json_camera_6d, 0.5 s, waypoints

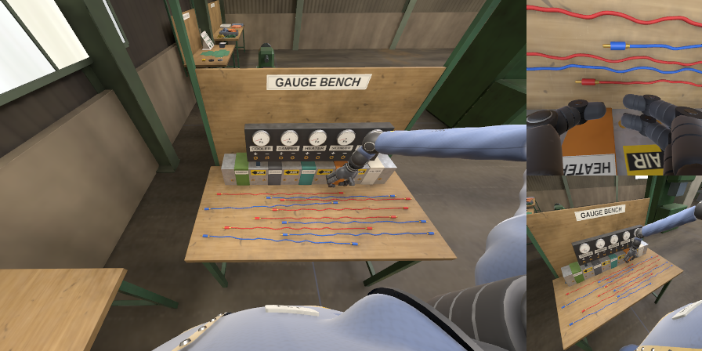R 433 54 1044, -8 52 85, -100 -6 -6, 22, tips 0 -23 158, 15 21 160, -15 21 160. Base. Camera 883, -1 -68 -73
{"arm": {"position": [0.433, 0.054, 1.044], "rotation": [-0.014, 0.853, -0.523, -0.996, -0.056, -0.064], "gripper": 0.022, "thumb": [0.000, -0.023, 0.158], "index": [0.015, 0.021, 0.160], "middle": [-0.015, 0.021, 0.160]}, "base": [0.000, 0.000, 0.000]}

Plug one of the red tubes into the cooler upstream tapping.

{"arm": {"position": [0.457, 0.058, 1.062], "rotation": [-0.014, 0.861, -0.509, -0.996, -0.056, -0.066], "gripper": 0.022, "thumb": [0.000, -0.023, 0.159], "index": [0.015, 0.021, 0.160], "middle": [-0.015, 0.021, 0.160]}, "base": [0.000, 0.000, 0.000]}
